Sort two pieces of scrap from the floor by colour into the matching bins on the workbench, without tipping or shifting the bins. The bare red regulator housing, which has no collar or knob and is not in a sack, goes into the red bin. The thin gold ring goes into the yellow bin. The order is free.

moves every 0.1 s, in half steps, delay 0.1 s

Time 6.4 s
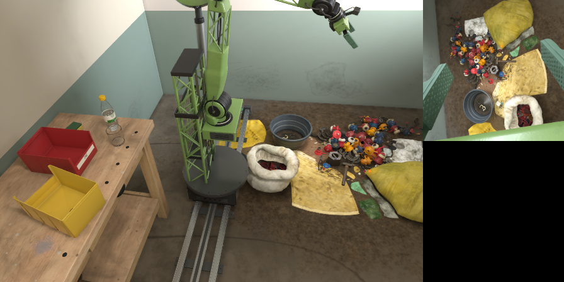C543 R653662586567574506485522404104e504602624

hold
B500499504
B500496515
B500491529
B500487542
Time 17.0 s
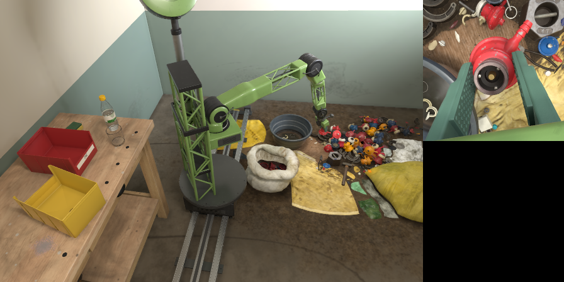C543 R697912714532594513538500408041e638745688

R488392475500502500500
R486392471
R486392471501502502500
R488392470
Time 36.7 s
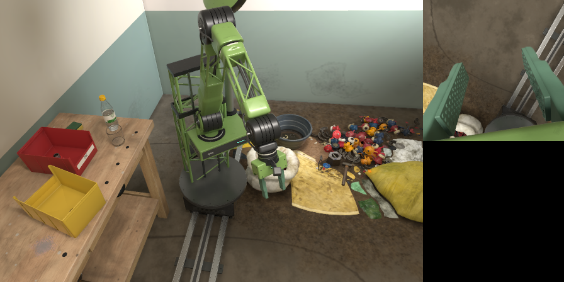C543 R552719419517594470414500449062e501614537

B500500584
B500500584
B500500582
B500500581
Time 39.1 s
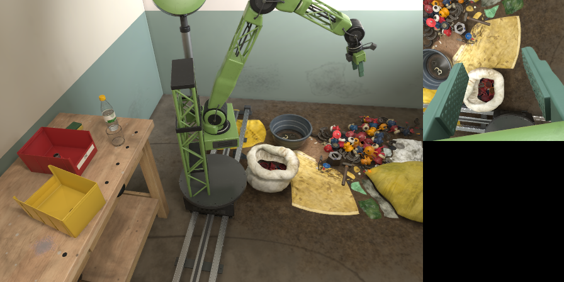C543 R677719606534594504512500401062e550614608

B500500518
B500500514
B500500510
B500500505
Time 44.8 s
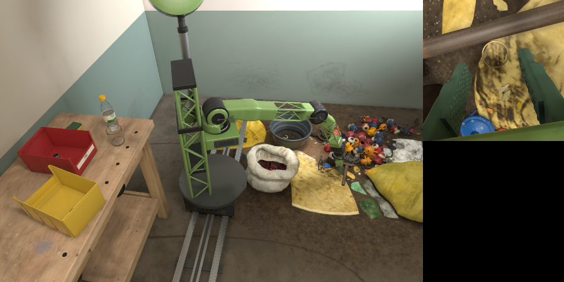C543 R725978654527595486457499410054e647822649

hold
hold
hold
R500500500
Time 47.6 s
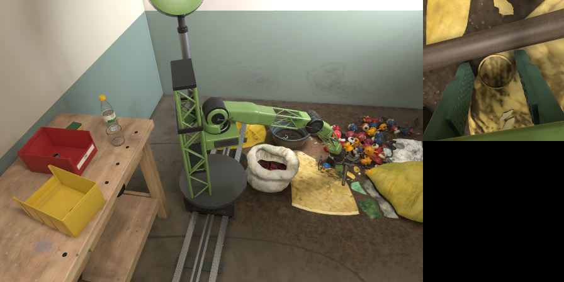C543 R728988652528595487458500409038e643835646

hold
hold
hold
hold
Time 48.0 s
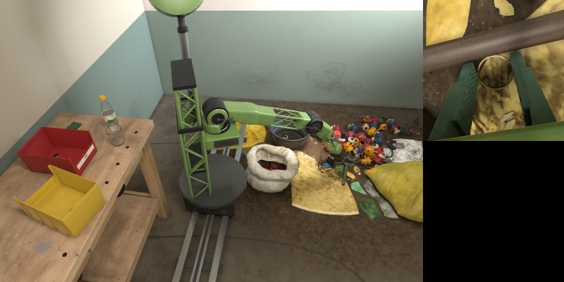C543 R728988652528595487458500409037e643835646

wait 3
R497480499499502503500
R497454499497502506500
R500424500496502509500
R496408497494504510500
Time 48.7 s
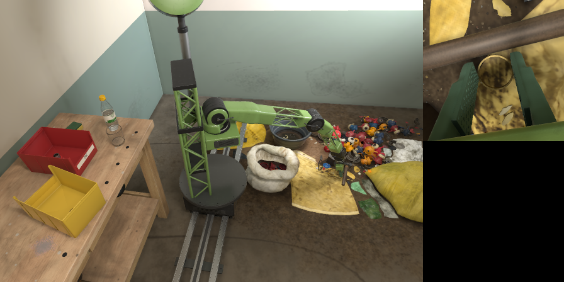C543 R728981652525596485457497410037e647824647

R496394497493504508500
R495390496492502507500
R497388495493498504500
R496388493492496502500
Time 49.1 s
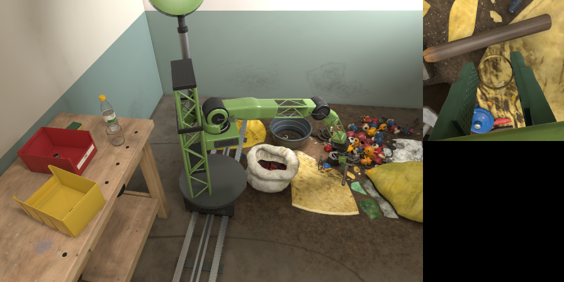C543 R727958651521596480456491411037e652798650

R493390492493494499500
R494388494492494498500
R493388492494492497500
R493390492495490496500
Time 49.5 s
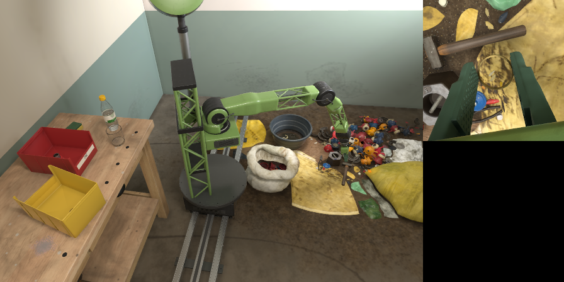C543 R726934649523594476460487409037e653771651

R494390490496488493500
R491390489498488492500
R490390490501486493500
R490392490503484494500
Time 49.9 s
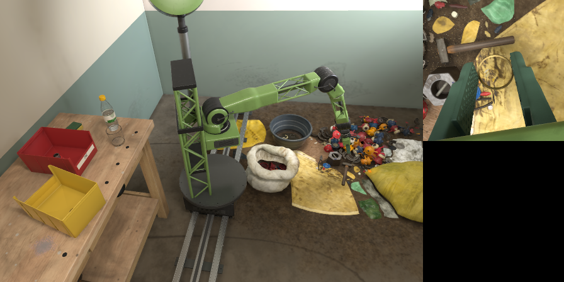C543 R724909647531592477468487406037e651745649

R489394488505484493500
R489394488506484494500
R488394491509484495500
R486394492509484495500
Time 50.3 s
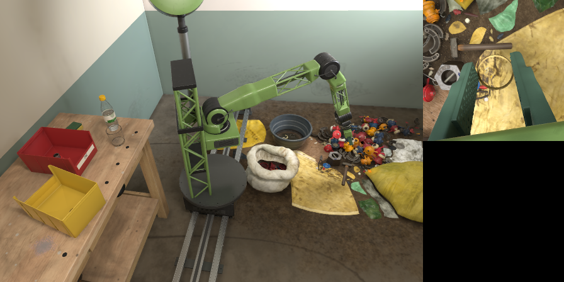C543 R722885645538591485479493402037e646721643

R485392490510482497500
R485394490512482498500
R485394490512482500500
R484394493510482501500
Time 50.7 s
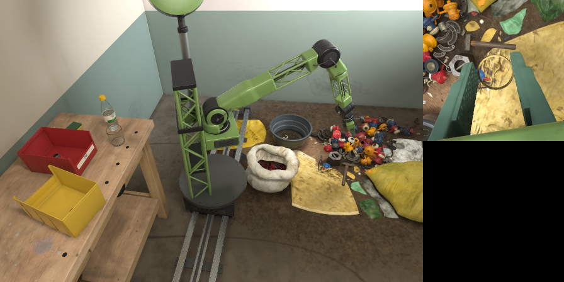C543 R719861643542591498492501400037e639698635

R483400491508484502500
R486414492506486503500
R486418492505488504500
R488418491503488505500
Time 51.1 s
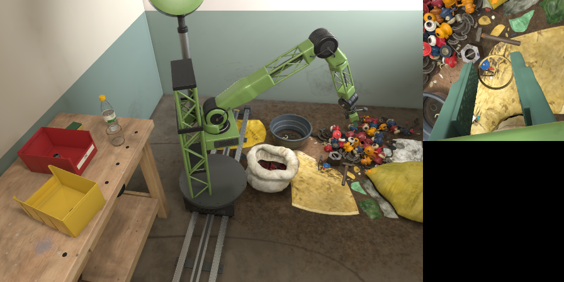C543 R716840641540591508504507400037e630681628

R487416489501488506500
R484406488498488505500
R483394486497488504500
R483398486497488506500
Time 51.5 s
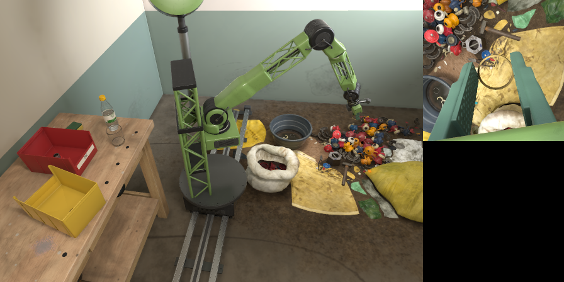C543 R712819638536593512513507401037e619666624

R482394485494490506500
R484392484493492504500
R485394485493494504500
R485394485493496504500
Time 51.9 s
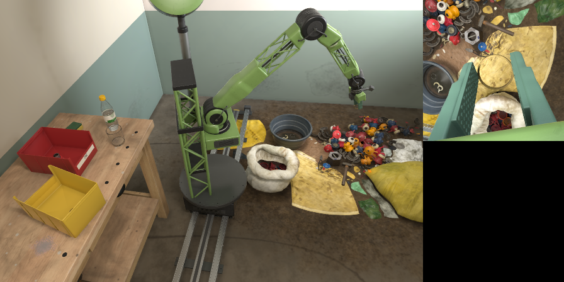C543 R709796635532594510520503402037e606651622

R485394485495496503500
R484394484
R485394485498500501500
R486394487
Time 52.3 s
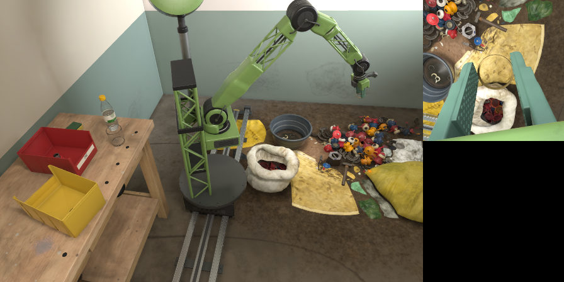C543 R705772631530595507522501402037e593639620

R486394487
R485392485
R485392485
R485394485
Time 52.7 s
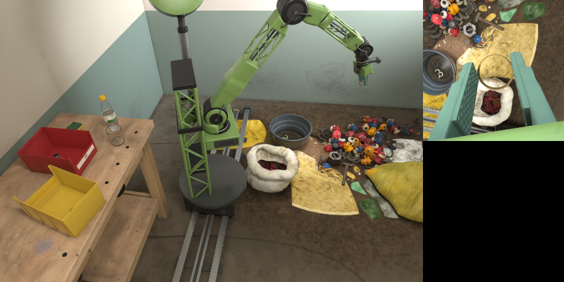C543 R702748628530595507522500402037e580630617

R486396487
R489406488
R490422490
R494454494
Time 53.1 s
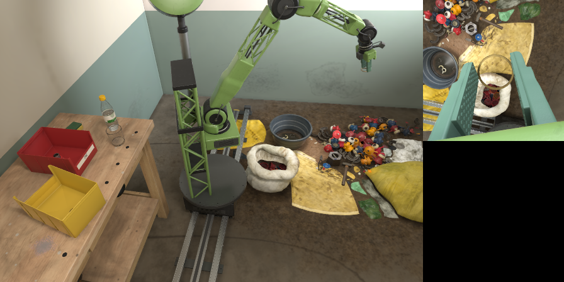C543 R699726625530595507522500402037e571624616

hold
R502502499
hold
hold
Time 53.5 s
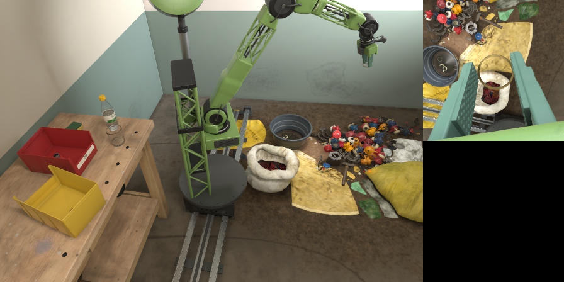C543 R698722625530595507522500402037e570624615

B500500498
B500500494
B500500489
B500500484
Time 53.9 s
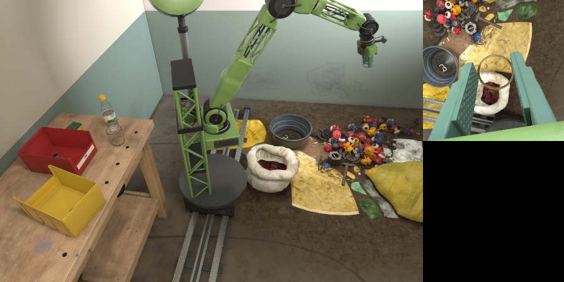C543 R698722622530595506520500402037e570624614

B500500479
B500500474
B500500470
B500500466
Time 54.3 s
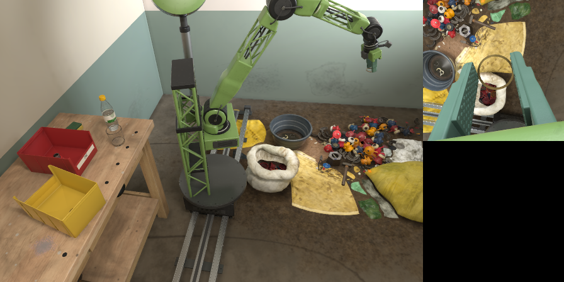C543 R699722606531595504514500401037e570624606

B500500462
B500500457
B500500453
B500500449
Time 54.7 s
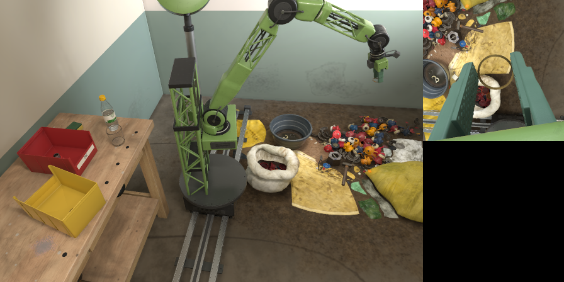C543 R696722577531595501501500400037e569624593

B500500445
B500500442
B500500438
B500500435
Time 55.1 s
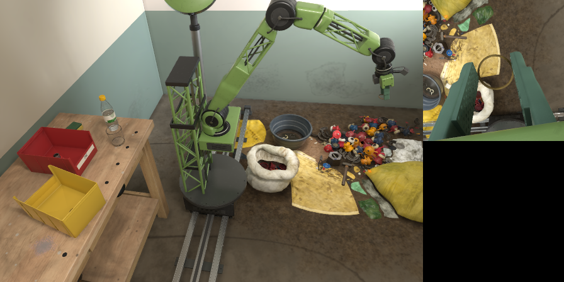C543 R687722539531595495484500401037e564624575

B500500432
B500500430
B500500427
B500500424
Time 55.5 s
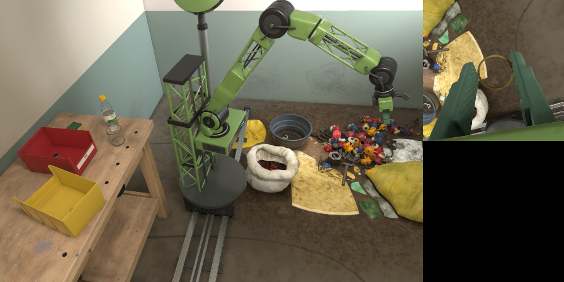C543 R667722494529595489463500407037e555624556

B500500422
B500500421
B500500420
B500500418
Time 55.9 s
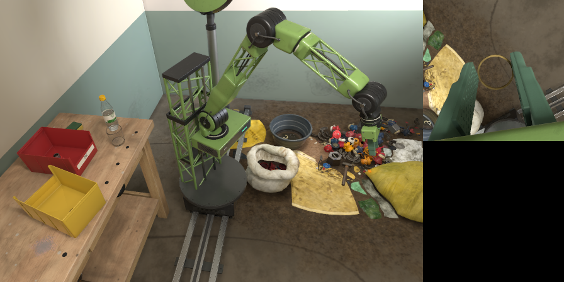C543 R634722450525595482442500419037e539624537

B500500417
B500500416
B500500415
B500500415
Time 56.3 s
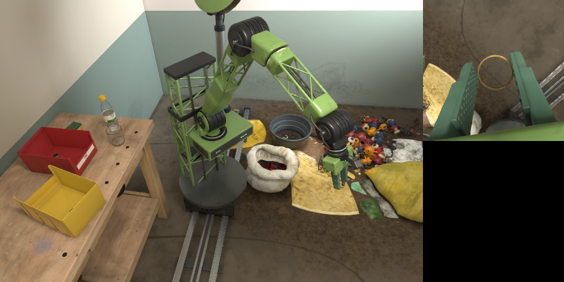C543 R587722413520595476423500436037e518624521

B500500416
B500500416
B500500416
B500500417
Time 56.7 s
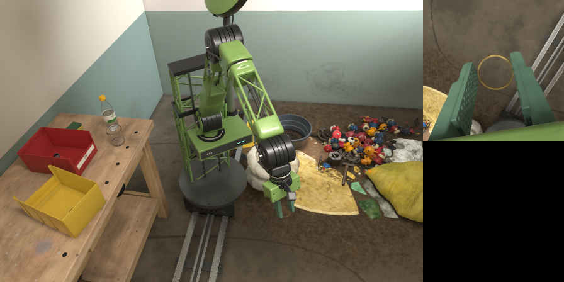C543 R531722389513595472409500459037e493624512

B500500419
B500500420
B500500421
B500500423
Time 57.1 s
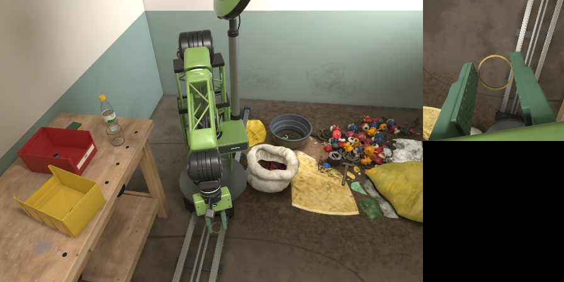C543 R474722381506595470401500483037e468624509

B500500426
B500500429
B500500431
B500500433
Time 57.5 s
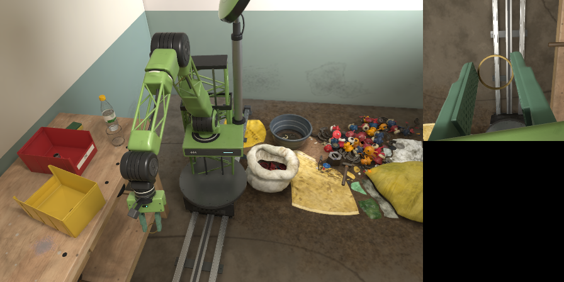C543 R422722386499595469400500506037e446624513

B500500436
B500500440
B500500444
B500500447
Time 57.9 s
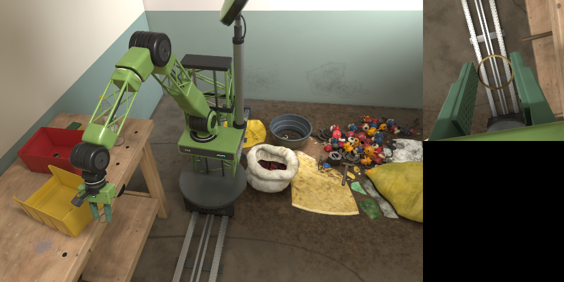C543 R380722400493595470403500525037e428624519

B500500451
B500500455
B500500459
B500500463
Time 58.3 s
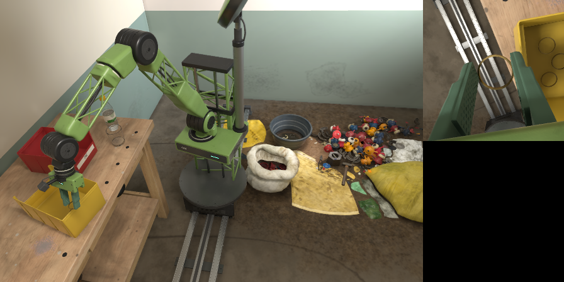C543 R350722415488595471408500539037e415624526

B500500468
B500500473
B500500477
B500500481
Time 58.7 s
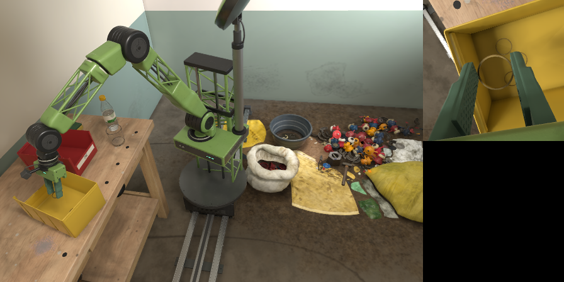C543 R332722428485595473412500548037e408624531

B500500486
B500500491
hold
hold
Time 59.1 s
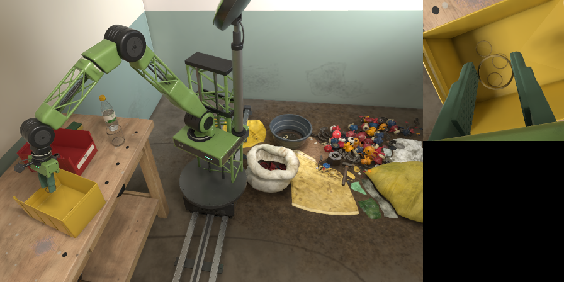C543 R325722433484595473414500551037e406624533

hold
hold
R481506515500504500500
R461514529500506500500
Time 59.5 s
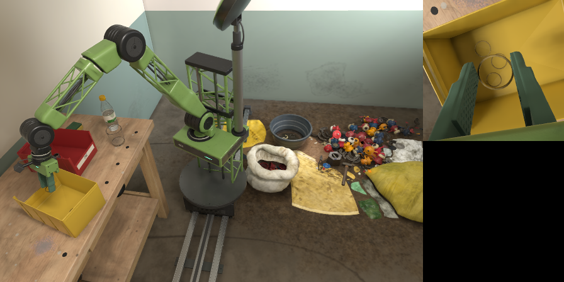C543 R325722433484595473414500551037e405624533

R450534537500508500500
R450556537500510500500
R462582526500508500500
R482598512
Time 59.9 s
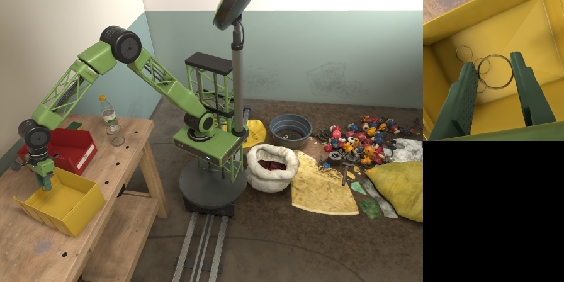C543 R314732441483595474418501557037e398627533

R496606505501502502500
R498604501
R500592500500502500500
R500578500
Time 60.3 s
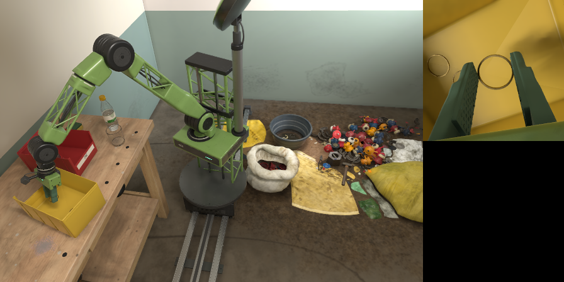C543 R312755442482595475419500558037e392633526

R501556502500502500500
R500538500500502500513
R503516501
hold
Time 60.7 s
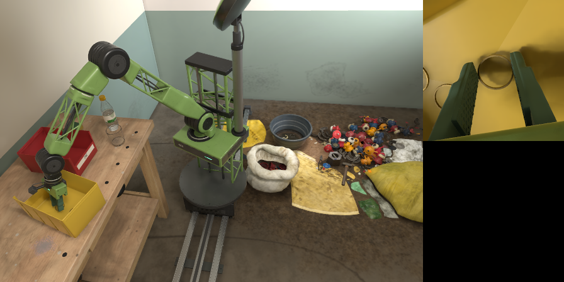C543 R313766442482595475419500559045e389636523

R500496500
hold
hold
hold
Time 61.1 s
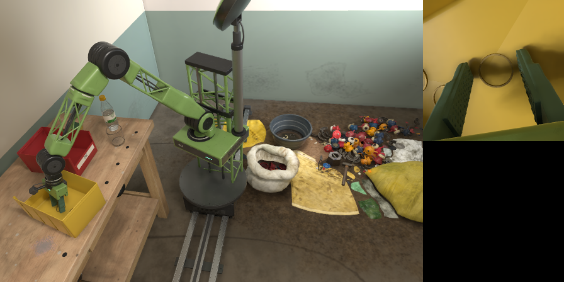C543 R313766442482595475419500559050e389636524

R500474500
R500444500500498500500
R503414501
R500402500500498500500
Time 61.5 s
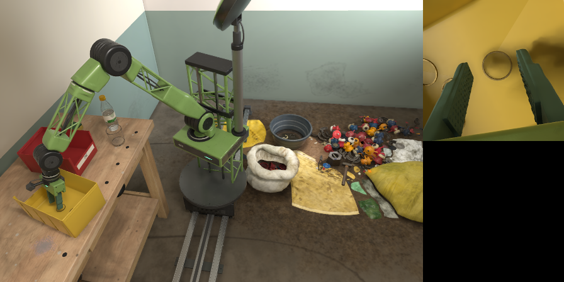C543 R313755442482595475419500559050e393632527

R500392500
R499392498500498500500
R499396498
R500404500500498500500
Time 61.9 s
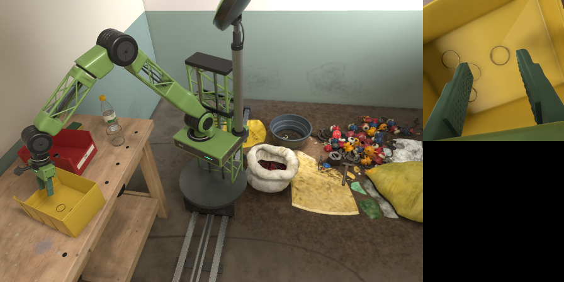C543 R313731442482595474418500557050e399626534

R500424500
R500446500500498500500
R499474498
hold
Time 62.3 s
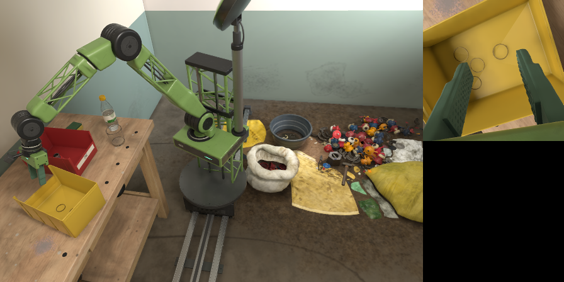C543 R313718442482595474417500556050e401624537

hold
hold
hold
hold
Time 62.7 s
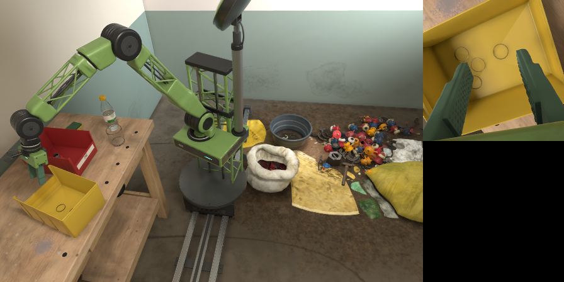C543 R313718442482595474417500556050e401624537

hold
hold
hold
hold
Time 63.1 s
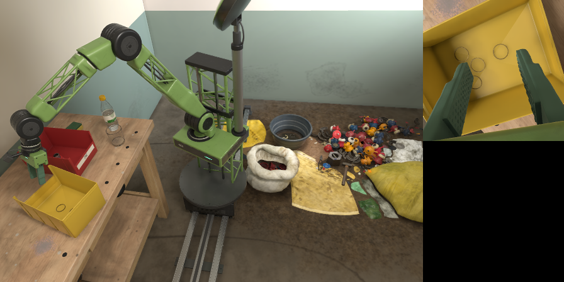C543 R313718442482595474417500556050e401624537

done
